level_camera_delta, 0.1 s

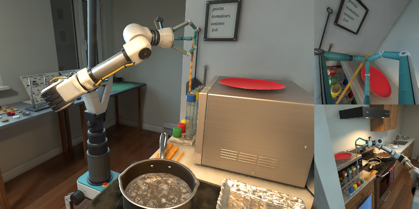R 178 -28 904, 89 -1 46, 46 1 -89, 2, tips 0 -9 162, 4 5 168, -4 6 168. Base. Camera 1384, 0 29 96, 100 -2 0

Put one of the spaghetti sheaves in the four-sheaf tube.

R508511496500500500499t500509496i487489488m513490489 B500500500
